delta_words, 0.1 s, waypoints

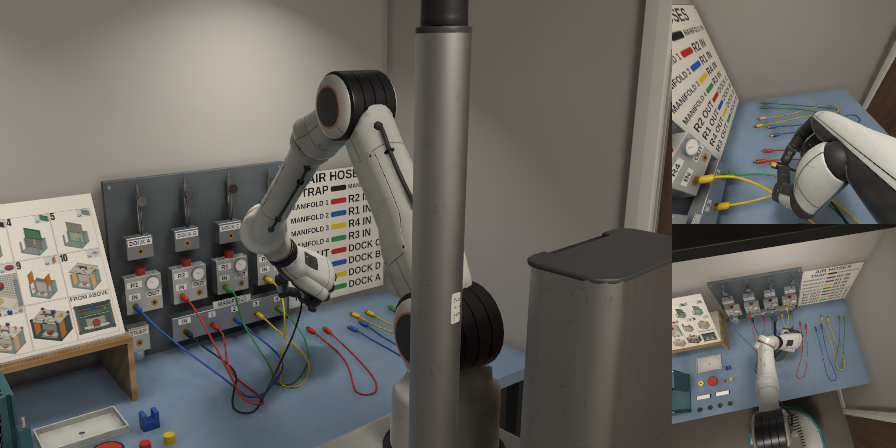R -90 554 1490, -28 79 55, 96 18 22, 0, tips 24 52 154, 26 79 157, 9 64 89, -14 61 79, -31 60 72. Base. Camera 689, 0 25 97, 100 1 0

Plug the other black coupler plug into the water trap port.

R left 118 up 43 near 57 tipnear 3 ccw 21 tipleft 10 open 1t502512495i502489494m500499501r500500500l501500501 B500501500
